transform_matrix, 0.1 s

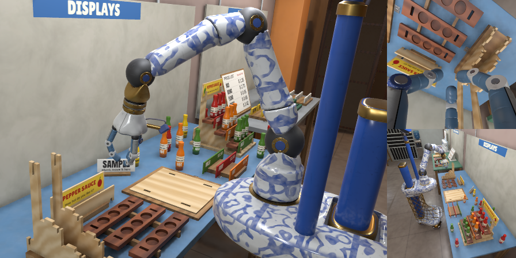R 433 259 300, 18 -1 -98, 0 100 -1, 22, tips 0 -23 145, 15 8 144, -15 8 144. Base. Camera -145 1007 715, 42 -85 -32, -88 -47 9
matrix: -0.983 -0.001 0.183 0.433 -0.002 1.000 -0.009 0.259 -0.183 -0.010 -0.983 0.300; gripper: 0.022; thumb: 0.000 -0.023 0.145; index: 0.015 0.008 0.144; middle: -0.015 0.008 0.144
base: 0.000 0.000 0.000

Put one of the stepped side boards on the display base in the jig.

matrix: -0.981 0.001 0.196 0.459 0.000 1.000 -0.002 0.303 -0.196 -0.002 -0.981 0.274; gripper: 0.034; thumb: 0.000 -0.025 0.147; index: 0.022 0.013 0.146; middle: -0.021 0.012 0.146
